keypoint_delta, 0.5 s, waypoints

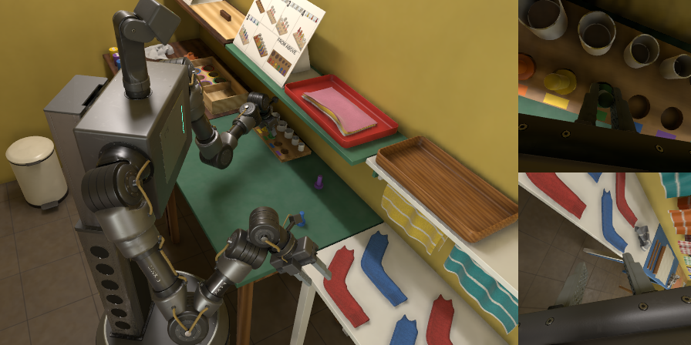R 188 885 624, 68 72 -14, 70 -69 -15, 50. L 113 1109 1557, 35 91 25, 58 0 -82, 17. Base. Camera 1155, 3 66 75, 100 -5 0

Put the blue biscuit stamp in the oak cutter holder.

R500500500500500500500500500 L500501500508501486489501513 B500500499
